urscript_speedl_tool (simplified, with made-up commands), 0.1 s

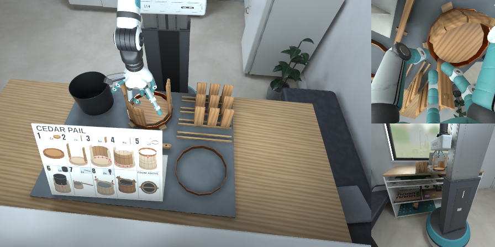R -159 658 563, 1 100 -5, 51 3 86, 29, tips 0 -23 146, 109 -36 132, 13 18 147, -13 18 146, -110 -36 132. Base. Camera 1704, 1 83 56, 100 -2 0

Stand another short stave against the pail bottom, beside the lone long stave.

speedl(in_tool([-0.120, 0.111, -0.105, 0.03, 0.08, 1.40]), a=5)
rq_move(210)
set_thumb([0.000, 0.000, 0.000])
set_index([0.000, 0.000, 0.000])
set_middle([0.000, 0.000, 0.000])
set_ring([0.000, 0.000, 0.000])
set_little([0.000, 0.000, 0.000])
set_base([0.000, 0.000, 0.00])
